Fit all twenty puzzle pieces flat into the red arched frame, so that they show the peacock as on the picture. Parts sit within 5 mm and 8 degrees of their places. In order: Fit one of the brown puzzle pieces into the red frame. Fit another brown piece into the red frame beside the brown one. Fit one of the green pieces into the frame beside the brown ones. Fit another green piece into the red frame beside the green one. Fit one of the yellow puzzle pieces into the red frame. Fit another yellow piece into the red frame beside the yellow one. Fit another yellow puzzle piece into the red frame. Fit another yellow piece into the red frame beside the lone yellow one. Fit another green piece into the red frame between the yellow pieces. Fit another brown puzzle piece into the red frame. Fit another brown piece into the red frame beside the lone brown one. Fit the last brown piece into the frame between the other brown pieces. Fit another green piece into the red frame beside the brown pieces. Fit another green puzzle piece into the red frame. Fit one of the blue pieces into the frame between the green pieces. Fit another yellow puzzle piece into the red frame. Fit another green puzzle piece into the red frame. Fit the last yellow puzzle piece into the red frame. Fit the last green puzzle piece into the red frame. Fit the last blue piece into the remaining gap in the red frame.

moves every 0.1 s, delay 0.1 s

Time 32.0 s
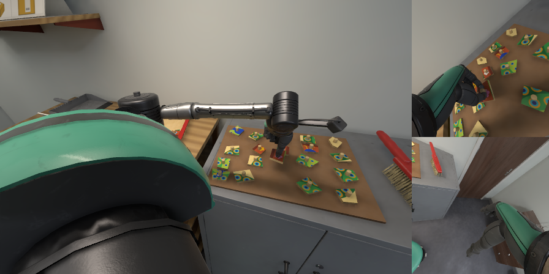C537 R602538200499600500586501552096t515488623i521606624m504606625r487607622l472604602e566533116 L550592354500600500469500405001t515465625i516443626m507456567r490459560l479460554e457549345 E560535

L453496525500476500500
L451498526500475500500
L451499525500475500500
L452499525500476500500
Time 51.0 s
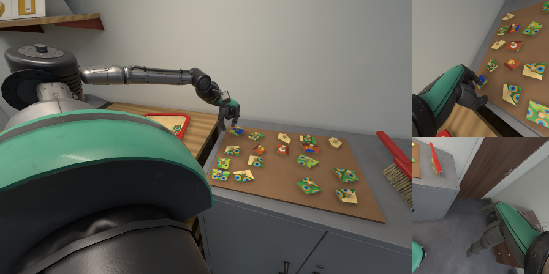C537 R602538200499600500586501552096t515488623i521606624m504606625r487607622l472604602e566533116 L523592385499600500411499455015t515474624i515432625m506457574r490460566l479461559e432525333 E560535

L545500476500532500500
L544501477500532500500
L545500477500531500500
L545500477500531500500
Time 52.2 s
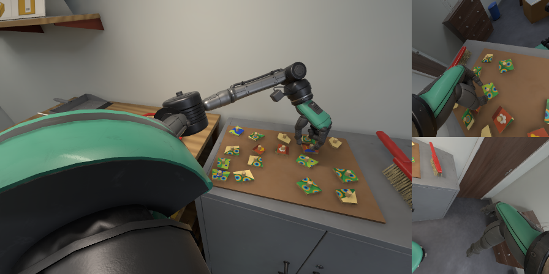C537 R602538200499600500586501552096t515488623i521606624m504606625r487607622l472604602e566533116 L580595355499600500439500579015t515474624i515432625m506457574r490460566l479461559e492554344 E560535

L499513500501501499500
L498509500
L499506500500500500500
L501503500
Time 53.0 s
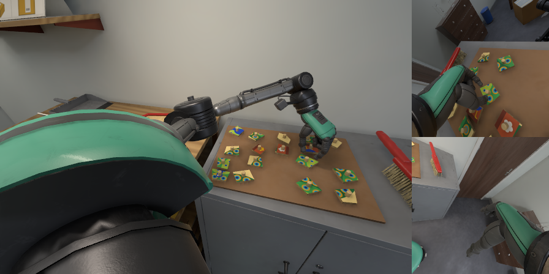C537 R602538200499600500586501552096t515488623i521606624m504606625r487607622l472604602e566533116 L581600355500600501441499581015t515474624i515432625m506457574r490460566l479461559e493555344 E560535

hold
hold
L499507500t500495500i500504500
L498513500
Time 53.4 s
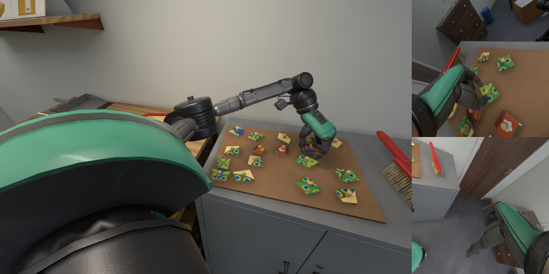C537 R602538200499600500586501552096t515488623i521606624m504606625r487607622l472604602e566533116 L580602355500600501441499581014t515473624i515433625m506457574r490460566l479461559e493556344 E560535

L498514500t500495500i500504500
L499511500t500496500i500504500
L500506500t500496500i500504500
Lt499496500i500505500
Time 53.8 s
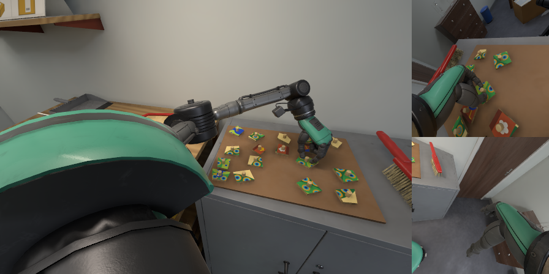C537 R602538200499600500586501552096t515488623i521606624m504606625r487607622l472604602e566533116 L580606355500600500441500581005t516467624i516438625m506457574r490460566l479461559e493558343 E560535

Lt499496500i500505500
Lt500501500i501505500
Lt500501500i501506500
Lt500498500i500504500
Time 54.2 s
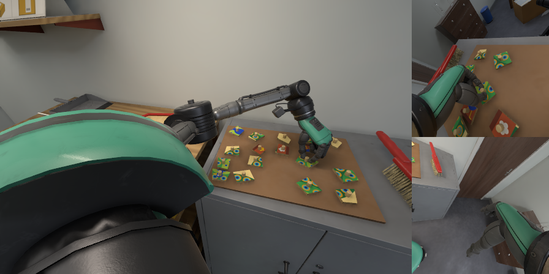C537 R602538200499600500586501552096t515488623i521606624m504606625r487607622l472604602e566533116 L580606355500600500441500581003t515467625i516442626m506456574r490460566l479461559e493558344 E560535

Lt500493498i500505498m500500499r500500499l500499499
Lt501491498i501504498m500500497r500500497l501499498
L499500500t501490498i501507498l501500497
L500492500i501507498m500500497r500500497l501500497
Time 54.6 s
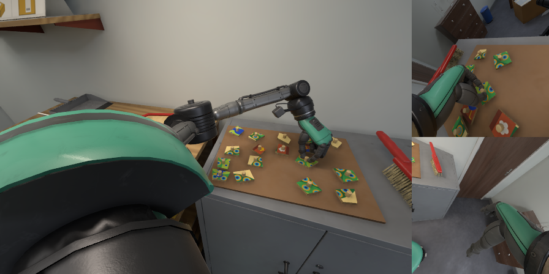C537 R602538200499600500586501552096t515488623i521606624m504606625r487607622l472604602e566533116 L580606355500600500441499581001t515465625i516443626m506456572r490460563l479461557e492558343 E560535

L498483501500499500500m500500497r500500497
L488475504500493500500m500500497l500499498
L476473507500485500500
L462483512500477500500m500500497r500499498l500499499
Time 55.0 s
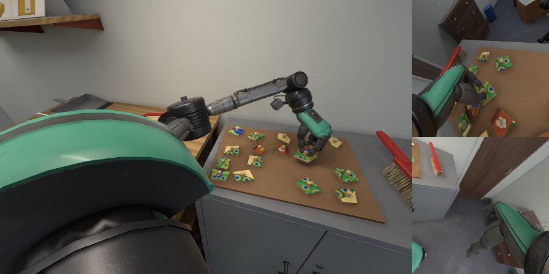C537 R602538200499600500586501552096t515488623i521606624m504606625r487607622l472604602e566533116 L575597357500600501432499573000t515465625i516442626m506456568r490460561l479460555e484555346 E560535

L451494515499471500500
L447499516499469499500
L447499516500468499500
L448499516500468500500
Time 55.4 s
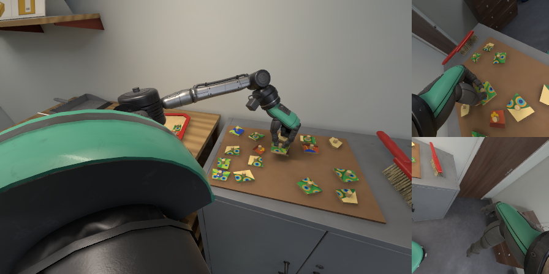C537 R602538200499600500586501552096t515488623i521606624m504606625r487607622l472604602e567533115 L553595364500600501406500535001t515465625i516442626m506456566r490459559l479459554e453545345 E560535

L448499516499469500500
L448499516499469500500e455457475
L447499517500468500500e461461471
L447500517500468500500e470460470
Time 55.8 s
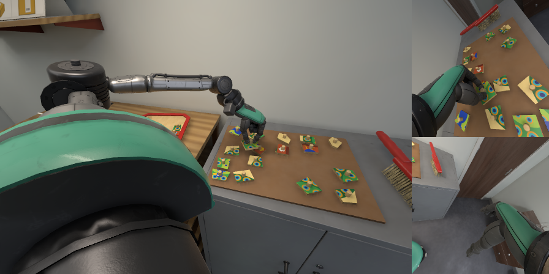C537 R602538200499600500586501552096t515488623i521606624m504606625r487607622l472604602e566533116 L530595371500600500401500488001t515465625i516442626m506456566r490459559l479459554e433525334 E560535

L447500516500469501500e477461470
L448499517500469501500e484463471
L449499517500468500500e490464472
L449500516500468500500e498464475
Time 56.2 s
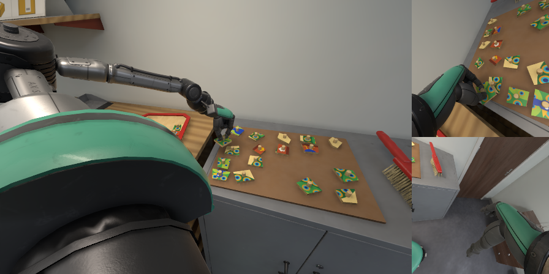C537 R602538200499600500586501552096t515488623i521606624m504606625r487607622l472604602e566533116 L507595378500600500418500443001t515465625i516442626m506456566r490459559l479459554e425509321 E560535

L448499517500469500500e503466478
L448499517500469501500e503474482
L448499517500468501500e498486484
L447500517500467500500
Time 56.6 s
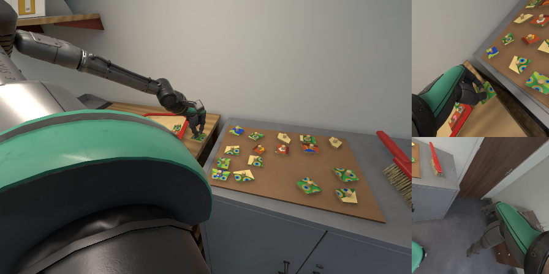C537 R602538200499600500586501552096t515488623i521606624m504606625r487607622l472604602e566533116 L484595385500600499453499412001t515465625i516442626m506456566r490459559l479459554e425498312 E560535

L447500517500468500500
L448500517500468500500
L448499517501467501500
L448499517500467501500
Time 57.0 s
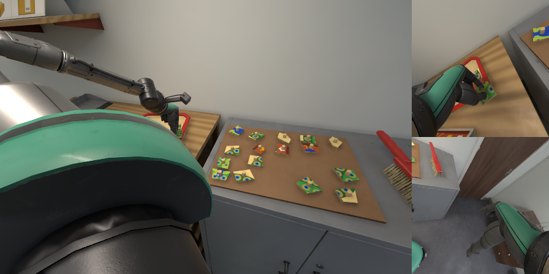C537 R602538200499600500586501552096t515488623i521606624m504606625r487607622l472604602e567533116 L461595392500600500500500400001t515465625i516442626m506456566r490459559l479459554e422498308 E560535

L448500517500468501500
L448500517500468500500
L448500517500468500500
L448500517500468501500
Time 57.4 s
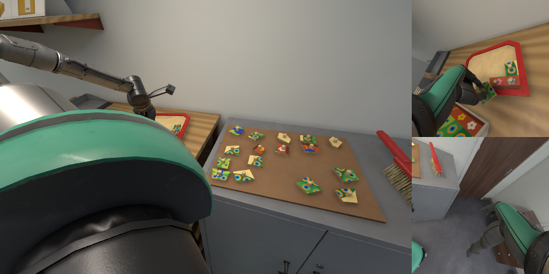C537 R602538200499600500586501552096t515488623i521606624m504606625r487607622l472604602e566533116 L438595400501600500546499411001t515465625i516442626m506456566r490459559l479459554e422500310 E560535

L448500517500468501500
L448500517500468500500
L448500516500468500500
L448501517500468501500
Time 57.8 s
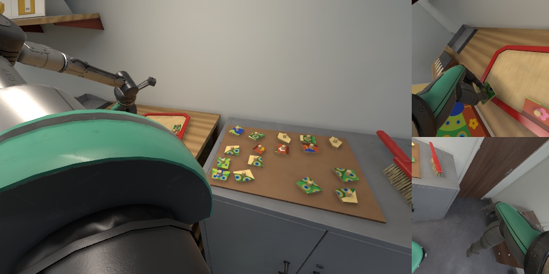C537 R602538200499600500586501552096t515488623i521606624m504606625r487607622l472604602e566533116 L415595407501600500582499443001t515465625i516442626m506456566r490459559l479459554e424505317 E560535

L450501517500469501500
L458501514499473500500
L467500510499479500500
L477500507500484500500
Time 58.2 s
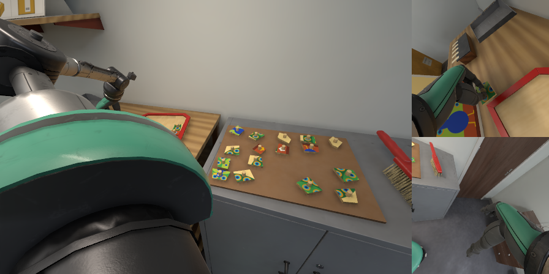C537 R602538200499600500586501552096t515488623i521606624m504606625r487607622l472604602e566533115 L396595413501600499598499480001t515465625i516442626m506456566r490459559l479459554e428516327 E560535

L484500505500489501500
L492500503500495501500
Lt499492498l500500499
hold
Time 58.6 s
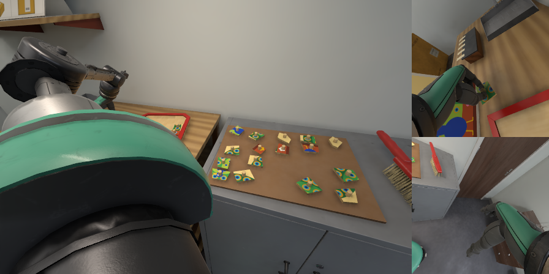C537 R602538200499600500586501552096t515488623i521606624m504606625r487607622l472604602e566533116 L391595414500600500599500490001t515465625i516443626m506456566r490459559l478459554e430520330 E560535

L500500500500500500500
L500500500
Lt502492498r500499500
hold
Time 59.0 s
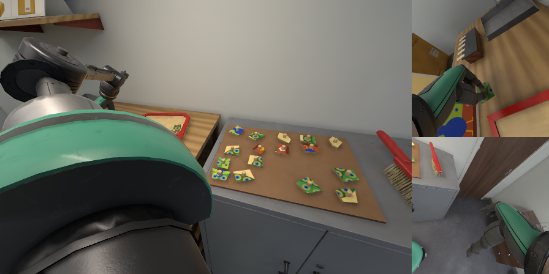C537 R602538200499600500586501552096t515488623i521606624m504606625r487607622l472604602e567533116 L391595414500600500599500490000t514465625i516443626m506456566r490459559l478459553e430520330 E560535

hold
hold
L500499500
hold
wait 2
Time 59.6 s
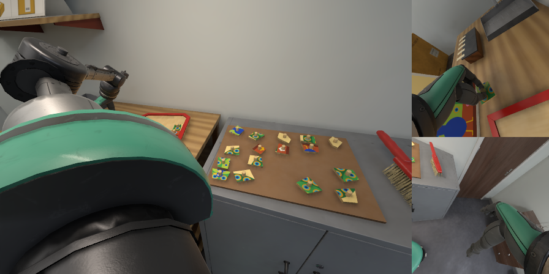C537 R602538200499600500586501552096t515488623i521606624m504606625r487607622l472604602e567533116 L391595414500600500599500490001t514465625i516443626m506456566r490458559l478459553e430520330 E560535

B503497496
B510487486
B519475473
B527465462
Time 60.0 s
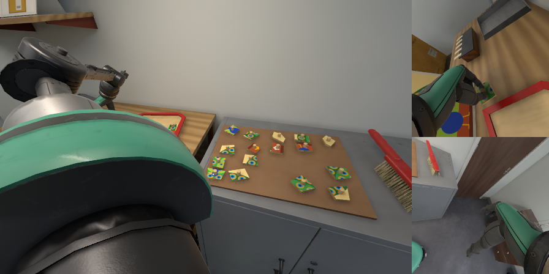C537 R603537200500600499586500552096t515488623i521606624m504606625r487607622l472604602e569533115 L392596414501600499599499490001t514465625i516443626m506456566r490458559l478459553e432520329 E560535

B530461457
B529462459
B523470468
B514482480
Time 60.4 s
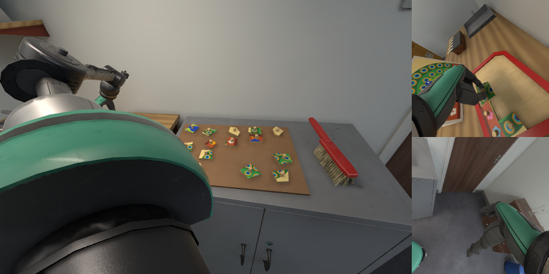C537 R602539200498600500586501551096t515488623i521606624m504606625r487607622l472604602e564533116 L391594414499600500599501490001t514465625i516443626m506456566r490458559l478459553e427520331 E560535

hold
L493505503
hold
hold
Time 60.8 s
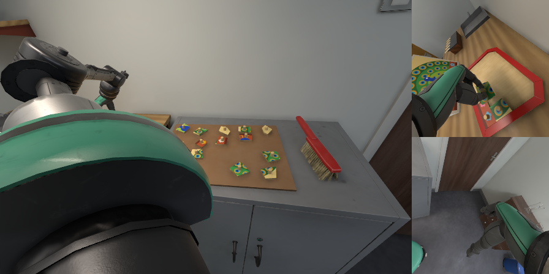C537 R602537200500600500586501552096t515488623i521606624m504606625r487607622l472604602e568533115 L391596414500600499599500490001t514465625i516443626m506456566r490458559l478459553e431520330 E560535

hold
Lt502491497i501506498
hold
hold
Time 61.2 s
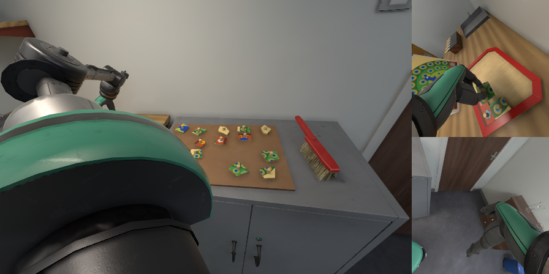C537 R602538200499600500586501552096t515488623i521606624m504606625r487607622l472604602e566533116 L391595414500600500599500490000t515464625i516442626m506456566r490458559l478459553e429520331 E560535

hold
hold
hold
hold
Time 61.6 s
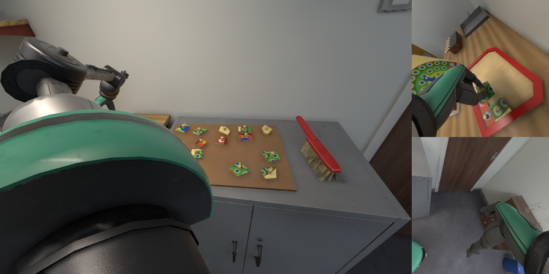C537 R602538200499600500586501552096t515488623i521606624m504606625r487607622l472604602e566533116 L391595414500600500599500490000t515464625i516441626m506456566r490458559l478459553e430520330 E560535

hold
hold
hold
L500503500500499501500
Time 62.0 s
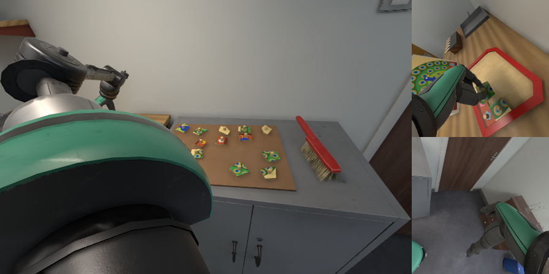C537 R602538200499600500586501552096t515488623i521606624m504606625r487607622l472604602e567533116 L391595414500600500599500490000t515464625i516441626m506456566r490458559l478459553e430520330 E560535

L500507500500499502500
L500510500
L500511500
L500511500
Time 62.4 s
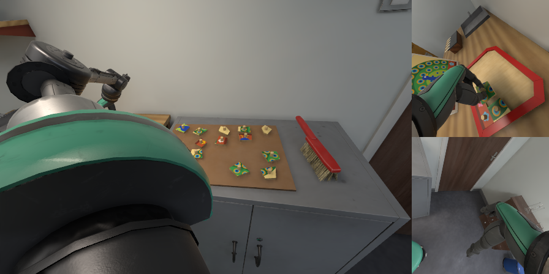C537 R602538200499600500586501552096t515488623i521606624m504606625r487607622l472604602e566533116 L391599414498600500600502490000t515464625i516441626m506456566r490458559l478459553e431522332 E560535

L500510500
L500508500
L500506500
L500505499
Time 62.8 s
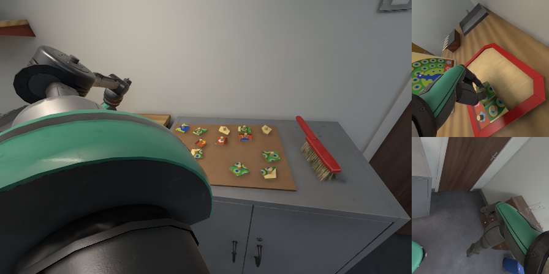C537 R602538200499600500586501552096t515488623i521606624m504606625r487607622l472604602e566533116 L391603414498600500600502490000t515464625i516441626m506456566r490458559l478459553e431524333 E560535

L501505499
L502504498
L502503498
L501502498
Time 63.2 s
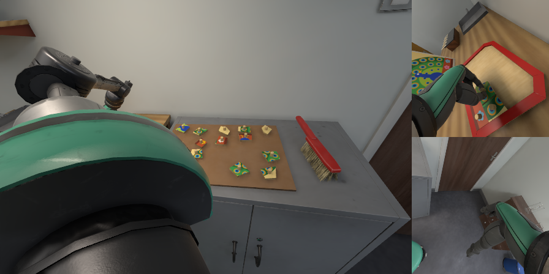C537 R602538200499600500586501552096t515488623i521606624m504606625r487607622l472604602e566533116 L392605414498600500600502490000t515464625i516441626m506456566r490458559l478459553e431524332 E560535

L501502499
L500501500t501493498i501508498
L500501500
L500501500
